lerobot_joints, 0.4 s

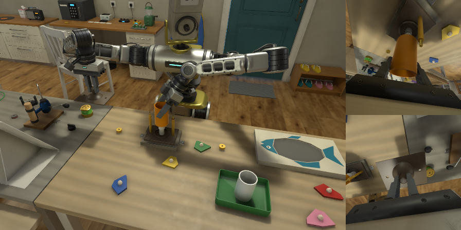R joints 114 70 -85 115 -69 111 -131, 346 -304 215, 0 0 -100, 1 -100 0, 19. L joints 120 33 -105 128 -87 46 32, 349 -22 158, 23 -53 -82, 91 41 0, 57. Torso joints 357. Base. Camera 1050 196 659, -79 -18 -58, -23 97 1
{"right_j1.pos": 114.3, "right_j2.pos": 69.7, "right_j3.pos": -84.6, "right_j4.pos": 115.1, "right_j5.pos": -69.3, "right_j6.pos": 111.4, "right_j7.pos": -130.7, "right_grip.pos": 17, "left_j1.pos": 119.8, "left_j2.pos": 33.3, "left_j3.pos": -104.6, "left_j4.pos": 128.1, "left_j5.pos": -86.9, "left_j6.pos": 45.9, "left_j7.pos": 32.3, "left_grip.pos": 51, "t1.pos": 356.7, "forward.pos": 0.0, "left.pos": 0.0, "turn_left.pos": 0.0}

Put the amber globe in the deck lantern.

{"right_j1.pos": 114.3, "right_j2.pos": 69.7, "right_j3.pos": -84.6, "right_j4.pos": 115.2, "right_j5.pos": -69.3, "right_j6.pos": 111.4, "right_j7.pos": -130.7, "right_grip.pos": 0, "left_j1.pos": 117.1, "left_j2.pos": 32.1, "left_j3.pos": -109.3, "left_j4.pos": 129.7, "left_j5.pos": -96.0, "left_j6.pos": 42.3, "left_j7.pos": 37.6, "left_grip.pos": 47, "t1.pos": 357.4, "forward.pos": 0.0, "left.pos": -0.1, "turn_left.pos": 0.0}
